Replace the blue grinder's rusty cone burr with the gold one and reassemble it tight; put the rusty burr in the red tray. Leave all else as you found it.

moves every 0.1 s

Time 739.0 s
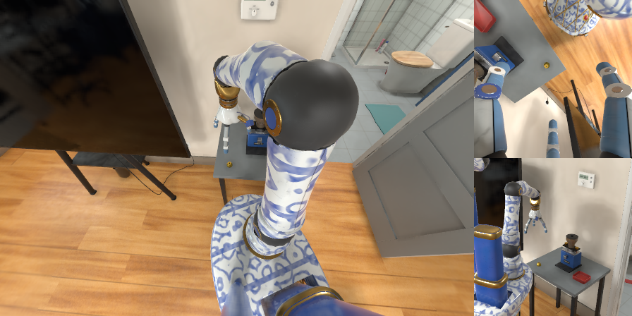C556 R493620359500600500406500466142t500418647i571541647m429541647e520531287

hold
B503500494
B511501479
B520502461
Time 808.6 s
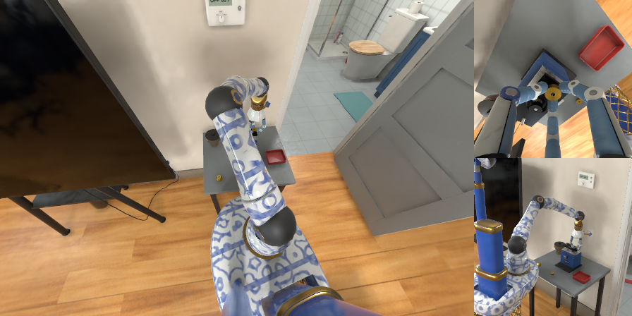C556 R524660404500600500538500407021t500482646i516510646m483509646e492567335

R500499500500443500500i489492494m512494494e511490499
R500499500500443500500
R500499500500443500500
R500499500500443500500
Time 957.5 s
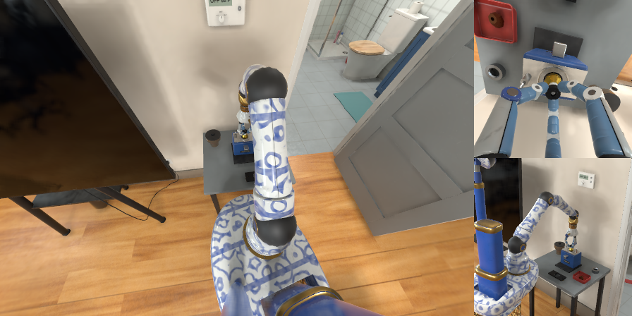C556 R511660402500600499404500529019t500483646i516508646m485509646e517555333

R500499500500557500500e481501498
R500499500501557500500i488495494
R500499500500557499500
R500499500500557499500
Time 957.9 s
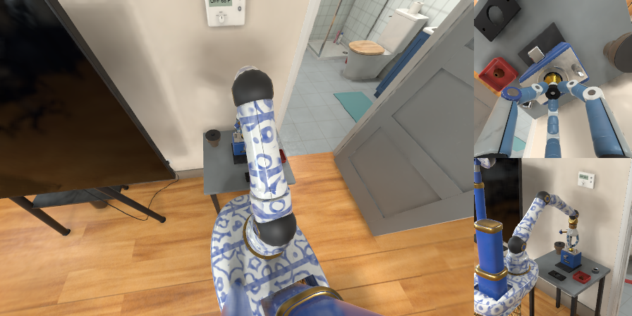C556 R511661402500600499457501591019t500483646i516508646m485509646e509556332

R500499500500557500500
R500499500500557500500
R500499500500557500500
R500499500501557499500
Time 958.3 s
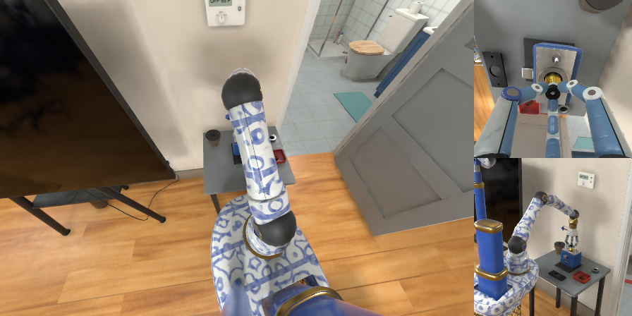C556 R511661402500600499539501592019t500483646i515508646m485509646e503558332

R500499500500557499500
R500499500500557500500
R500499500500557500500
R500499500500557499500
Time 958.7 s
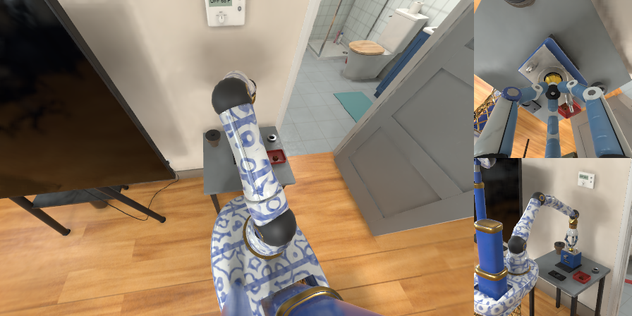C556 R511661403499600499594501533018t500483646i515508646m485509646e497560332

R500499500500556499500e481509498
R500499500501557499500
R500499499500557499500
R500499499500557500500
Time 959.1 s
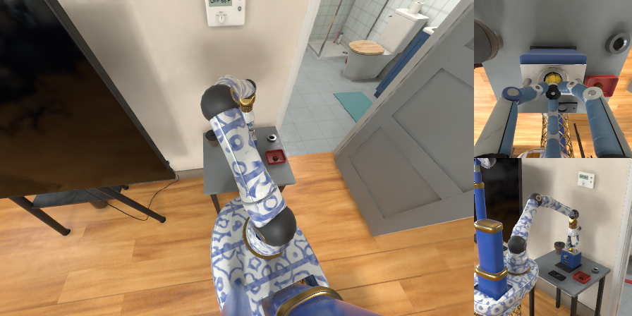C556 R511661402500600500593500462018t500483646i515508646m485509646e490564331

R500499500500557500500
R500499500500557499500
R500499499500557499500t500507497i490496496m509492495
R500499499500557499500t500503499i496499499m504497498e485513499
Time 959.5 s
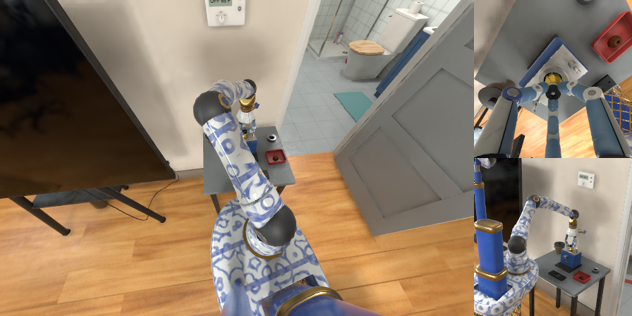C556 R511661402500600500524500403019t500483646i516508646m485509646e485568331

R500499500500555500500t500499500i501500500m499500500
R500499500500536500500t500499500m499501500
R500499500500514500500t500498500i501501500m498501500
Rt500498499i501502499m498501499
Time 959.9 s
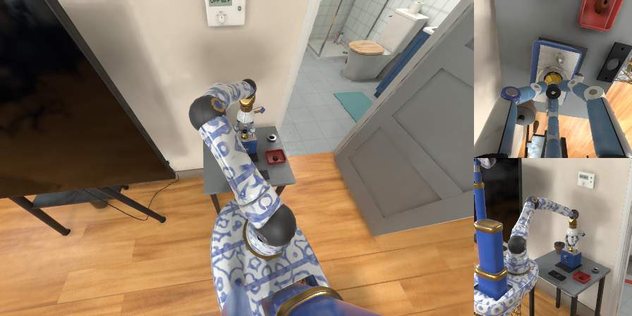C556 R511660403500600500482500402023t500481647i518509647m483510646e481572331

Rt500495500i503503500m495502500
Rt500494500i505504499m495502500
R500500500500498500500i504503501
R500500500500479500500t500497500m497501500
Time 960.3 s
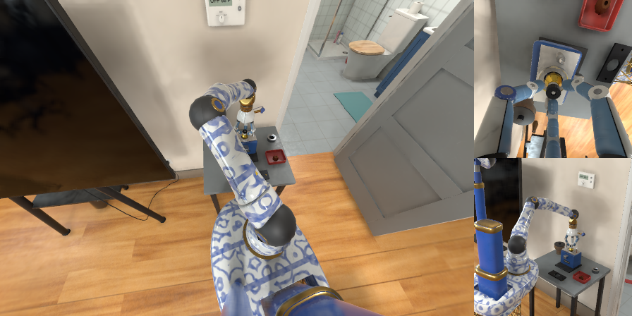C556 R511661403500600500486500401034t500475646i522513646m479512646e481572331

R500500500500457500500
R500499499500446500500m499501501e510490500
R500499499500443500500
R500500500500443500500
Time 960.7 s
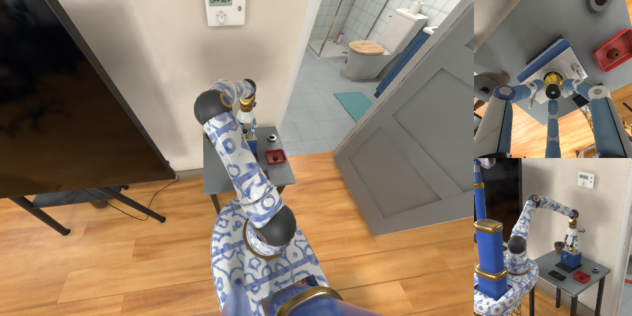C556 R511660402500600500560500420037t500474646i523513647m477513647e486567331

R500500500500443501500
R500499500500443501500
R501499500500443500500
R500500500500443500500
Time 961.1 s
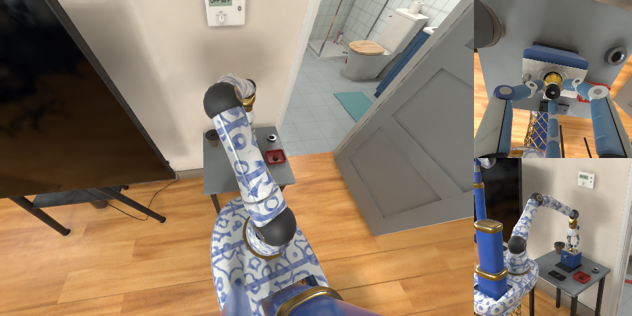C556 R511660402500600500600500491037t500474646i523513647m477513647e492563331

R500500500500443500500e513493501
R500499500500443500500
R500499500499443500500
R500500500499443501500
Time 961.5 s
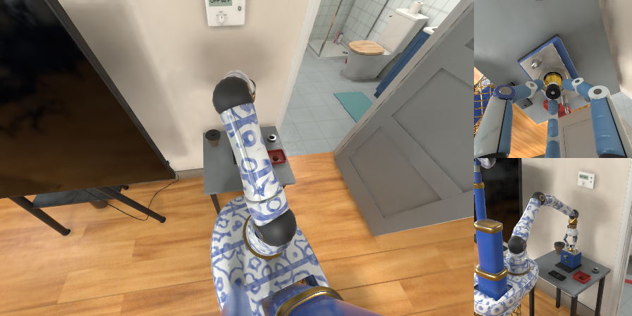C556 R511660402501600499573500568037t500474646i523513647m477513647e498559331

R500500500500443501500
R500499500500444501500
R500499500500443500500
R500500500500443500500
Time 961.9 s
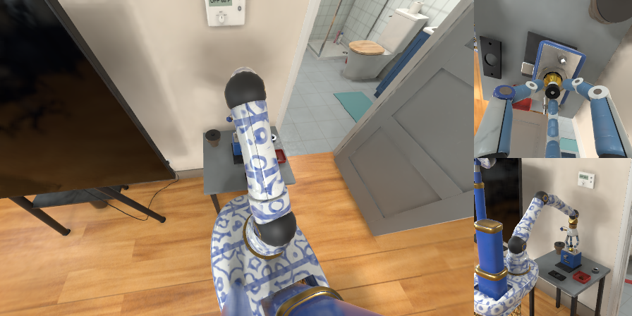C556 R511660403500600500499500600037t500474646i523513647m477513647e505557332

R500500500499443500500e512497501
R500499500499444500500
R500500500500443501500
R500500500500443501500
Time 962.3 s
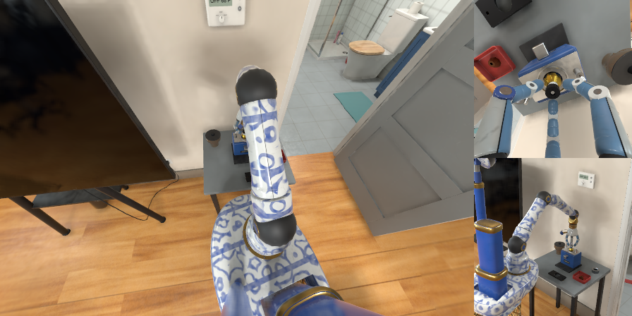C556 R511660403500600500433500574037t500474646i523513647m477513647e511556332

R500500500500443500500t500502500i497498499m503498499
R500500500500443500500t500504500i495497499m505497499
R500499499500446500500i495497500m505497500
R500499500500464500500t500504500i496498500
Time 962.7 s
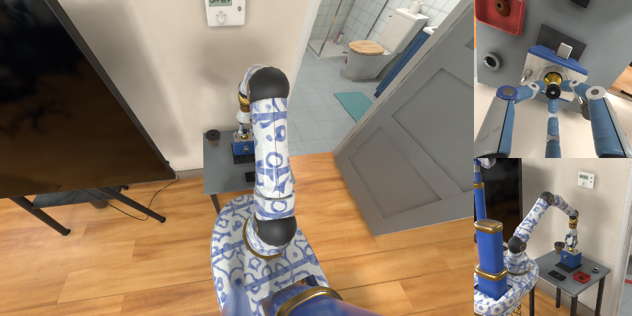C556 R511660402500600500400500494028t500478646i519511647m481511647e518555333

R500500500500486500500t500504500i496498500m504498500
Rt500504500i495497500m504497500
Rt500504500m505497500
R500499500500503500500t500499500i500500499m504497500
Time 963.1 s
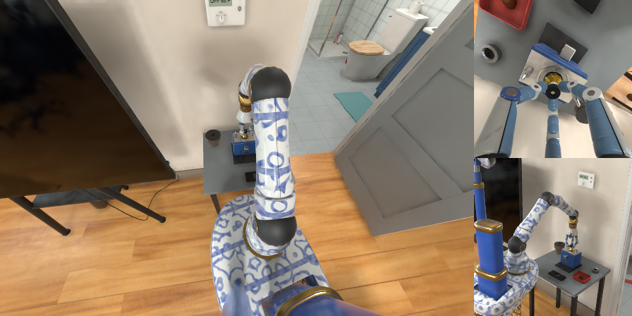C556 R511660403500600500401500489021t500481647i516509647m484509647e519555333

R500500500500519500500t500506498i492495496m508496496
R500500500500538500500t500512494i484491491m515492491
R500500500500549500500t500515493i480489489m517489489e484502499
R500500500500552500500t500516492i478490487m519487487
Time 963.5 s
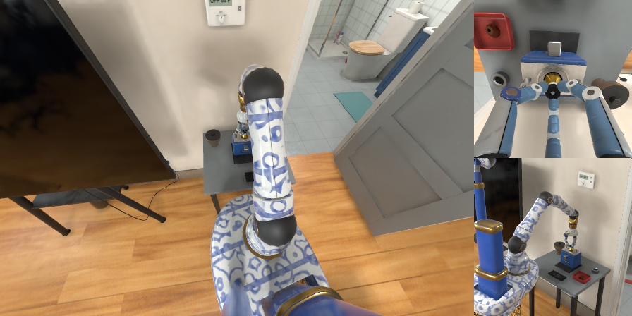C556 R511661402500600500406500534018t500482646i516507646m486509646e515555333

R500499500500551500500t500517491i476489485m521486485
R500499500500551500500t500518491i475490485m522485485
R500499500500551500500
R500499500500551499500
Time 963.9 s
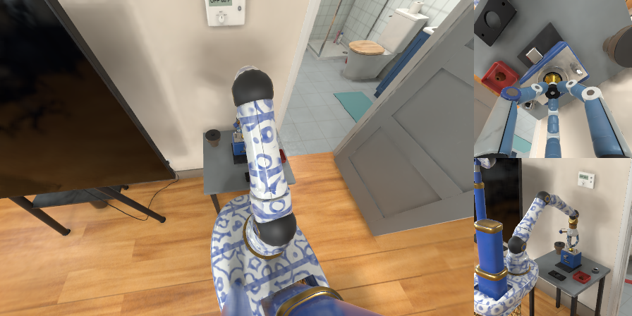C556 R511660402500600500463500593017t500483646i515507646m486509646e509556332

R500499500500551499500
R500499500500551500500
R500499500500552500500
R500499500500552500500
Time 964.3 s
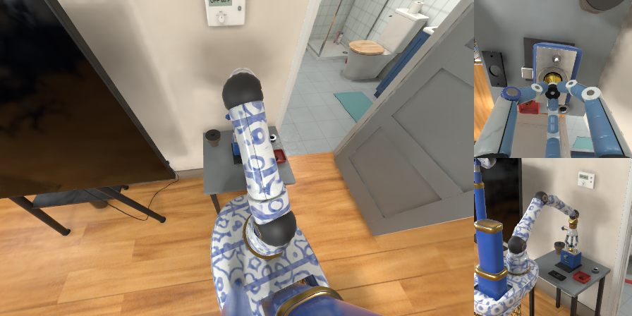C556 R511661403500600499537501593017t500483646i515507646m486509646e504558332

R500499499500551499500e483505498
R500499499500551499500
R500499500501551499500
R500499500501551500500t500517491i475491485m522484484
